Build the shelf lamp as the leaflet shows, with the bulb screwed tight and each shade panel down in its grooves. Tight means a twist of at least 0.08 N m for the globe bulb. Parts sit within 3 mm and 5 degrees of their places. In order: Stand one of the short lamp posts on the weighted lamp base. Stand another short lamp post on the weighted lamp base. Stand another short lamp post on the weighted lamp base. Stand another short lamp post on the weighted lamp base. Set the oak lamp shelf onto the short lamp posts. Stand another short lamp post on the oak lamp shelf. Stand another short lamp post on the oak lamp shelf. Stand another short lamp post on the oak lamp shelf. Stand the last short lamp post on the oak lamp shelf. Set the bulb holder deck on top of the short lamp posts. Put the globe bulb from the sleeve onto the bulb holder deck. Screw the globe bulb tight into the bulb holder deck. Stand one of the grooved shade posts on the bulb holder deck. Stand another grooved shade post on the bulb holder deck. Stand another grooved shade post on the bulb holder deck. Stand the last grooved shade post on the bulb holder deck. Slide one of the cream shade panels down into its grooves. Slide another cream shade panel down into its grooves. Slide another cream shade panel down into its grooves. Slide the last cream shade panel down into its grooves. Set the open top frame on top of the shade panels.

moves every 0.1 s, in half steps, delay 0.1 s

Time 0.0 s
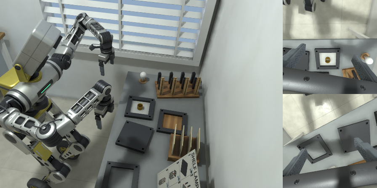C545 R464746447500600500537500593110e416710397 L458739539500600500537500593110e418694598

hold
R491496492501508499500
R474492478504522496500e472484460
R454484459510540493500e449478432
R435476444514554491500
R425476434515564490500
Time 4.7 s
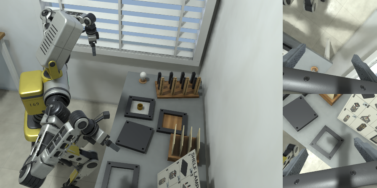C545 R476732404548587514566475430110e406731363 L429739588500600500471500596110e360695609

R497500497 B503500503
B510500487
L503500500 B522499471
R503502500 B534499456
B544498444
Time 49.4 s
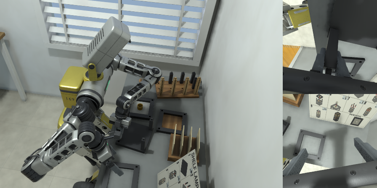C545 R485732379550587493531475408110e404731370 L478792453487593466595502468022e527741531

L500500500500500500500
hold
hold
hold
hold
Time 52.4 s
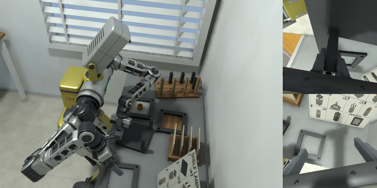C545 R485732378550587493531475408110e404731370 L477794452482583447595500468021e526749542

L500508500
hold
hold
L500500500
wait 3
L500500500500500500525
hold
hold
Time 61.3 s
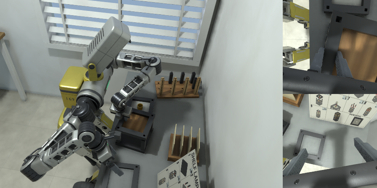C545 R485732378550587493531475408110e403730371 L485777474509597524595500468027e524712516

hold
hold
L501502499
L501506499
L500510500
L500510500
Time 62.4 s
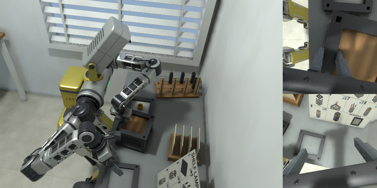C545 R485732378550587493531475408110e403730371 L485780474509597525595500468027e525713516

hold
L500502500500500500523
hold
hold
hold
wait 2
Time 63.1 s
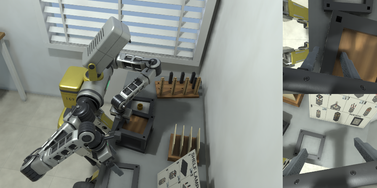C545 R485732378550587493531475408110e403730371 L485781474509597525595500468050e525714516

L500476500
L503450503
L515436514499500499500e505460530
L526436530497498500503
L545456551496494502500
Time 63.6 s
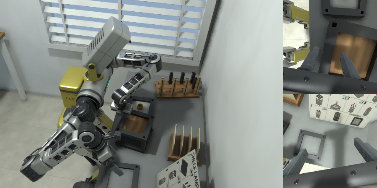C545 R485732378550587493531475408110e403730371 L487769478509597523595499469053e526707522

L561482569496492502496
L571496579496492502500
L573498580496492502500
L570498580497492500500
L570496580496492499500
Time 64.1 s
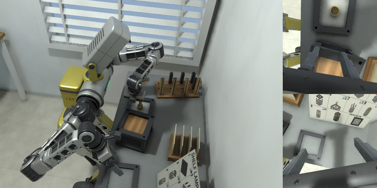C545 R485732379550587493531475408110e403730371 L505766498506598519597499476049e529708554

L570496577494492500500
L571496579496494502503
L571496579497494500500e460510603
L571496579497492500495e456508590
L570496577496492499500e453510582
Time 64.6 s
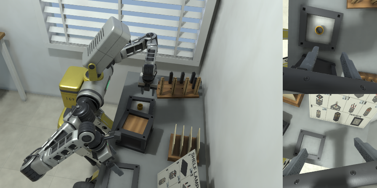C545 R485732378550586493531475408110e403730371 L524765519504599515598499482052e519712583

L571496579494492500500
L571496579494492500500
L571496579497492500500
L570496577497492500500
L570496577494492500500
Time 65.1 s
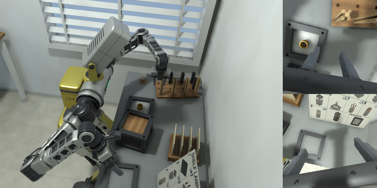C545 R485732378550587493531475408110e403730371 L540764538502599511599499489048e509715596

L571498579494492500503
L571500579496492499500
L571506579496492499496e488498510
L571512576497492500500
L571518576497492500500
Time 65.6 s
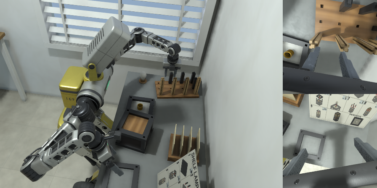C545 R485732379550587493531475408110e403730371 L561765562501600506600499497047e503717602

L570526575496494499500
L567532575494494500500
L567536572496492499500
L568538570496492499500
L564536566497494500500
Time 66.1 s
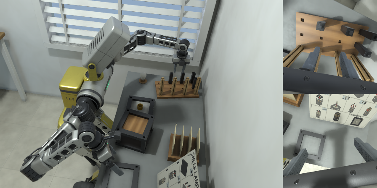C545 R485732378550587493531475408110e403730371 L577772580500600502600500503047e506719600

L552530552497496500500
L538520536499496499500
L522510518
hold
hold
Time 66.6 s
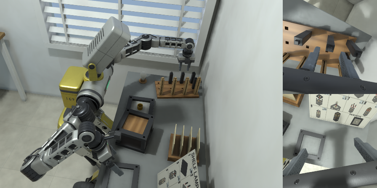C545 R485732378550587493531475408110e403730371 L586778591500600499600500507047e514723592

hold
L501516499
L501532499
L500546500501498501500
L500552500
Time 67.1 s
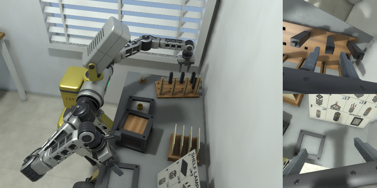C545 R485732378550587493531475408110e403730371 L587784591500600500600500507047e515725591

L500558500e500518494
Re504504498 L500556500e503516494
L500546500
L500536500
L501518499
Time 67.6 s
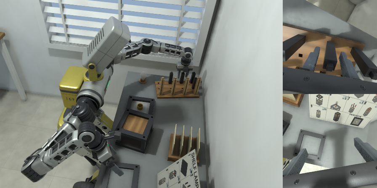C545 R485732378550587493531475408110e404731370 L587797591500600500600500508047e516730589

hold
hold
L500500500500500500460
L500500500500500500460
L500500500500500500460
L500500500500500500479
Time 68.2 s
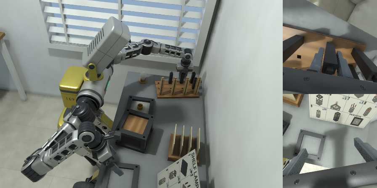C545 R485732378550587493531475408110e404731370 L587798591500600500600500508021e516730589

hold
hold
L500480500
L497458497
L483436483500502500500
L468426470500504500500
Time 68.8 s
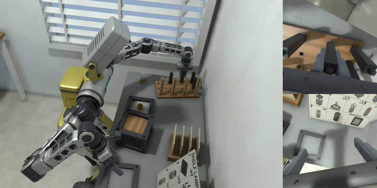C545 R485732378550587493531475408110e404731370 L586792590500600500600500507021e515728590

L459416461500504500500
L456412456500504500500
L453412453500506500500e472464526
L452416452499506501500
L448420448499506501500
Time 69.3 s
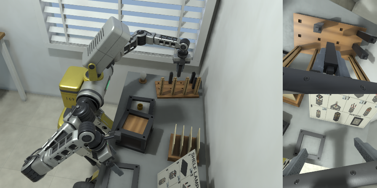C545 R485732378550587493531475408110e404731370 L574767578501600501600499502021e505718601

L443426444499506501500
L438436438499508501500
L435444435500508503500
L430456428500508503500
L427466426499508501500e497486500
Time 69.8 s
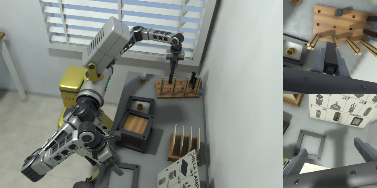C545 R485732379550587493531475408110e404731370 L559752563501600501600499497021e502715603

L426478424499510501500e497486500
L424488423499510501500e503484494
L424500420499508501500e508488491
L424508420499508501500e517494485
L423514421499510501500e523494478
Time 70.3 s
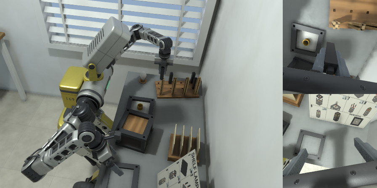C545 R485732378550587493531475408110e404731370 L540748543501600501599499489021e502711602

L423516421499510501500e528492474
L423518421499510501500e534490464
L423518421499510501500e540488455
L423518421500508503500e545482444
L423518421500508503500e548478432
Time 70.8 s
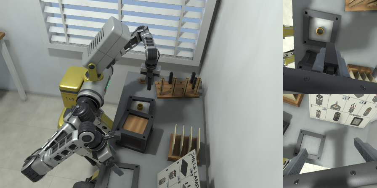C545 R485732379550587493531475408110e404731370 L518753520501600501598499480021e512707591

L426518421499510501500
L423518421499510501500
L423518421499508501500
L424516423499508501500
L432516430499508501500
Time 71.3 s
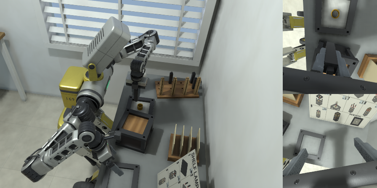C545 R485732378550587493531475408110e404731370 L500758502501600501596499473021e522703572

L442516439499508501500
L465520464e507494440
L487522485
L499514499
L500506500
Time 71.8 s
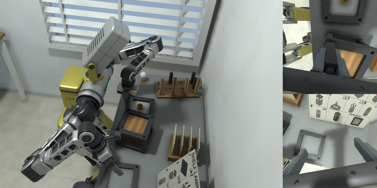C545 R485732379550587493531475408110e404731370 L490763492501600501595500469021e527701553

hold
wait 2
L500502500
L501506499499502501500
L500510500
L500510500
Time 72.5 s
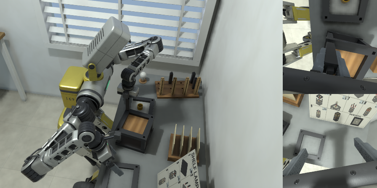C545 R485732378550587493531475408110e404731370 L491764491500600500595500468021e527702553

L500510500
L500510500
L500512500
L500510500
L500500500
